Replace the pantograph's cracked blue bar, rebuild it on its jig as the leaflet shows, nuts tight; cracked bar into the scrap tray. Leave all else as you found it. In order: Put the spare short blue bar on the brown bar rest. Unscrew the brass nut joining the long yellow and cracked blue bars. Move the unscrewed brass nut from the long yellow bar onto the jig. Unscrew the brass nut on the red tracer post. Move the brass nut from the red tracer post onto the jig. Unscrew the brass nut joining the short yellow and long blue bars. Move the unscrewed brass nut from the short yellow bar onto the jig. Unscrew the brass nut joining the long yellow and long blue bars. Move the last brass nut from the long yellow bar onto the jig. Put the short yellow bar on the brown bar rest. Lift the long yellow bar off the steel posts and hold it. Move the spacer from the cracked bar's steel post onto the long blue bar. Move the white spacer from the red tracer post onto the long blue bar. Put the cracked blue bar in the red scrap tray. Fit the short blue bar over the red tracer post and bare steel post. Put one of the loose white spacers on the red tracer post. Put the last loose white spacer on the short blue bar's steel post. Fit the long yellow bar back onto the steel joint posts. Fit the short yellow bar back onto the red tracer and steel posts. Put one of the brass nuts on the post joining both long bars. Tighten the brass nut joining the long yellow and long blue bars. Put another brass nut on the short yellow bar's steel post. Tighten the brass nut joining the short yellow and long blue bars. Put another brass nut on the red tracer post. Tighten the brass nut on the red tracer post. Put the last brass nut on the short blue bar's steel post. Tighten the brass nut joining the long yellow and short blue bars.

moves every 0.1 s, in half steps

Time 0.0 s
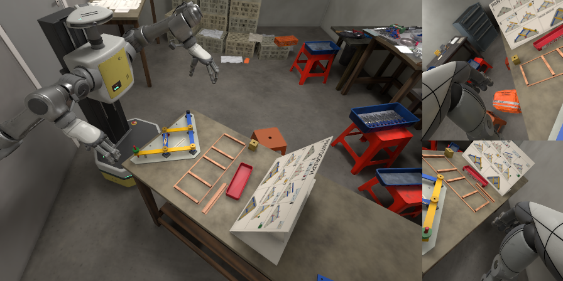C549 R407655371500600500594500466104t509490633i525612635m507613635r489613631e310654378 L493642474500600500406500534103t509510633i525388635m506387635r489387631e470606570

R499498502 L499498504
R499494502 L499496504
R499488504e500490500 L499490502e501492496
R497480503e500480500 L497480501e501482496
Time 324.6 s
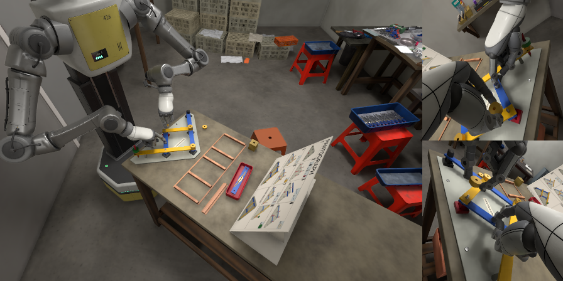C549 R435695411505600502598495517000t527586601i531619631m506544570r489541563e326660377 L450683437500600500484500599009t516467634i516432635m507451567r489453560e484655539

hold
Ri499489504
Lt501489497i502510498
hold
Ri499488504 Lt501490497
hold
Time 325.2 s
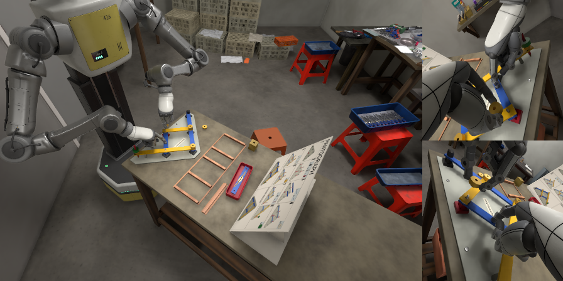C549 R435695410505600502599495516000t527586601i531619631m506544570r489541563e326660377 L450683437500600500484500599009t516467634i517432635m507451567r489453560e484655539

hold
hold
L492508497
Ri499489503 L485518493
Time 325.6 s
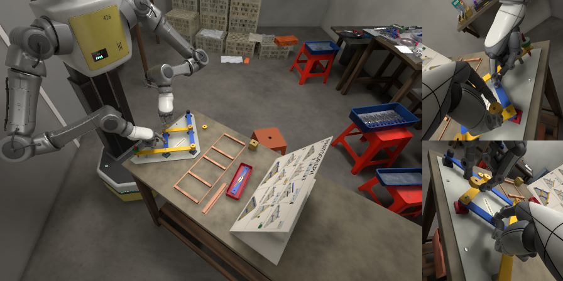C549 R435695410505600502599495516000t527586601i531619631m506544570r489541563e326660377 L450683437500600500484500599008t516466634i517432635m507451567r489453560e484656539

L487520494
Ri499488503 L492518497
hold
hold
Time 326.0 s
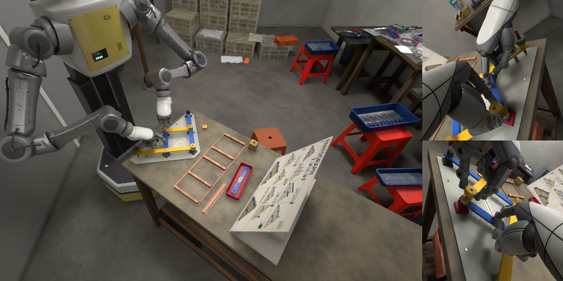C549 R435695410505600502599495516000t527586601i531619631m506544570r489541563e326660377 L448687436500600500484500599008t516466634i517432636m507451567r489453560e481658539

hold
L500500500
Ri498488504
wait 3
Ri499487504
hold
hold
L501502503
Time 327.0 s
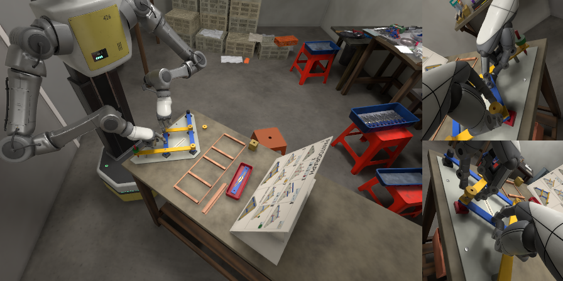C549 R435695410505600502599495516000t527586601i531619631m506544570r489541563e326660377 L448687436500600500484500599008t516466634i517432636m507451567r489453560e481658539

L501506503
L499508502
L499508502
hold
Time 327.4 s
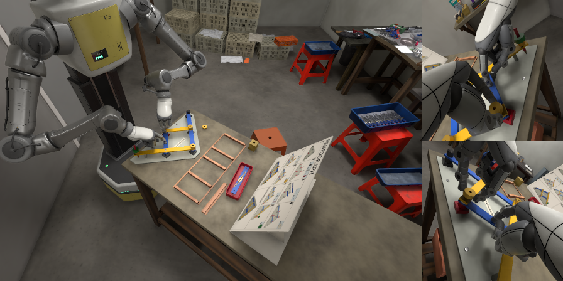C549 R435695410505600502599495516000t527586601i531619631m506544570r489541563e326660377 L448689436500600500484500599008t516466634i517431636m507451567r489453560e481659539

Ri498486505
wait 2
Ri498487504 L500500500
Ri498488504
hold
Lt501493498i500507498
Ri499489503 Lt500498500i500502500
Lt500501500i500499500
hold
Ri499488503 Lt500501500i500499500
